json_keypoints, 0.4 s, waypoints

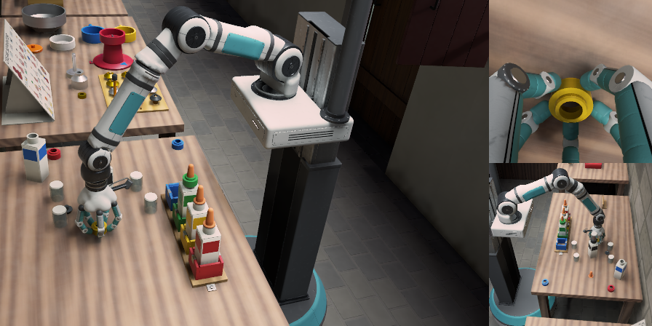R 631 156 23, 0 0 -100, 58 81 0, 41, tips 0 -29 146, 28 -9 147, 17 23 147, -16 23 146, -26 -9 146. Base. Camera 737 1358 1093, -34 -75 -56, -94 34 11
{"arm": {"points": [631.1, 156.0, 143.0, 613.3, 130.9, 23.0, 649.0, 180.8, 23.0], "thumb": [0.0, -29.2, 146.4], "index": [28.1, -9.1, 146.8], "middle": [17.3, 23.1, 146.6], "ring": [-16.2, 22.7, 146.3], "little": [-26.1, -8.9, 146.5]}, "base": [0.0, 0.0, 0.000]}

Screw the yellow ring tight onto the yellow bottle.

{"arm": {"points": [601.9, 170.7, 195.8, 597.4, 149.3, 75.8, 606.5, 191.5, 75.7], "thumb": [0.0, -12.2, 139.4], "index": [5.1, -1.1, 134.8], "middle": [4.3, 5.1, 135.6], "ring": [-2.2, 3.7, 135.3], "little": [-7.1, -1.9, 135.5]}, "base": [0.0, 0.1, 0.000]}
